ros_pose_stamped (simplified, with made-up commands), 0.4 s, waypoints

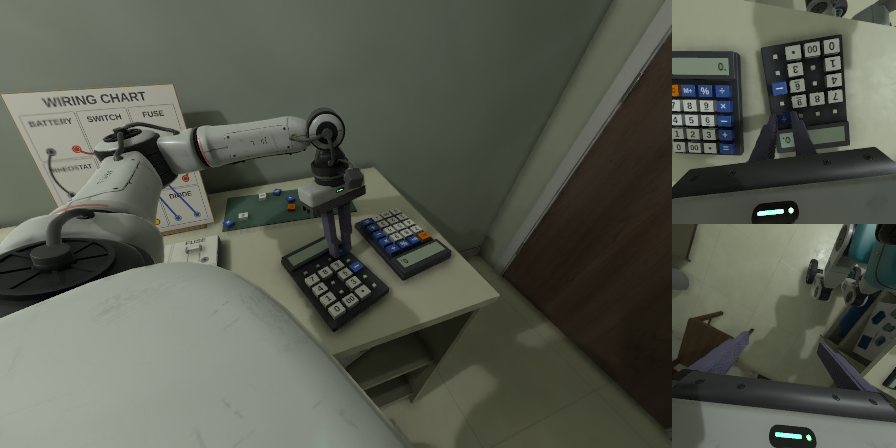R 300 -410 325, 0 0 -100, 0 100 0, 128. L 391 350 38, 0 -17 -99, -100 7 -1, 24. Base. Head 49 40. Camera 126 64 436, 51 57 -64, 75 -66 0
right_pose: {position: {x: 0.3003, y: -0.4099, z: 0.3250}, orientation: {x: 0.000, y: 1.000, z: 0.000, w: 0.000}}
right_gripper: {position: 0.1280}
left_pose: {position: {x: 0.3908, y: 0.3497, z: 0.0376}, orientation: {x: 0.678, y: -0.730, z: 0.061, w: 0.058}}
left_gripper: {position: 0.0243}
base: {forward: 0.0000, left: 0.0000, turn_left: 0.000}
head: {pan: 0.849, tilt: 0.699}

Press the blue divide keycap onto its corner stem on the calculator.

right_pose: {position: {x: 0.3003, y: -0.4099, z: 0.3249}, orientation: {x: 0.000, y: 1.000, z: 0.000, w: 0.000}}
left_pose: {position: {x: 0.3908, y: 0.3497, z: 0.0376}, orientation: {x: 0.678, y: -0.730, z: 0.060, w: 0.058}}
left_gripper: {position: 0.0393}
base: {forward: -0.0001, left: 0.0000, turn_left: 0.000}
